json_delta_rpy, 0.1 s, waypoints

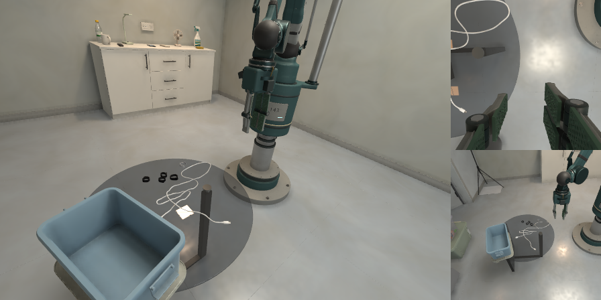R 649 -200 274, 1 2 -100, -69 73 1, 52. Camera 1387 -290 582, -86 0 -51, -6 99 10

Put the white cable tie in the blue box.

{"arm": {"position": {"x": -15.6, "y": -71.0, "z": -30.0}, "rotation": {"roll": -1.0, "pitch": 0.5, "yaw": 8.6}}}
